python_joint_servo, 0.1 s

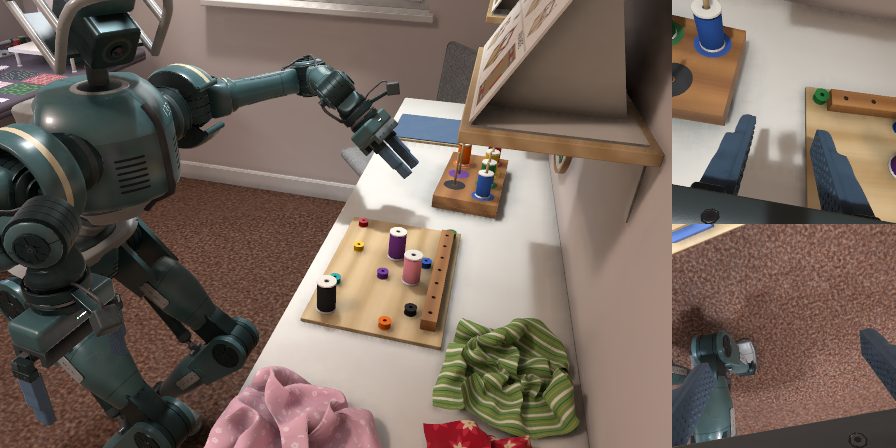R joints -1 92 18 116 -80 104 -153, 336 -423 59, 0 0 -100, 0 -100 0, 110. L joints 96 57 -82 116 -125 74 61, 560 233 116, 77 -1 -64, -1 -100 0, 43. Torso joints 217. Base. Camera 793 -769 571, -31 81 -50, 93 37 3
right.servo_j([-0.019, 1.607, 0.318, 2.021, -1.404, 1.823, -2.662])
right.gripper.move(0.110)
left.servo_j([1.673, 0.997, -1.433, 2.018, -2.176, 1.291, 1.072])
left.gripper.move(0.043)
torso.move(0.217)
base.move(0.000, 0.000, 0.000)

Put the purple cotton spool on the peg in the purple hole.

right.servo_j([-0.018, 1.608, 0.319, 2.020, -1.403, 1.824, -2.663])
left.servo_j([1.662, 0.861, -1.436, 2.029, -2.225, 1.366, 1.180])
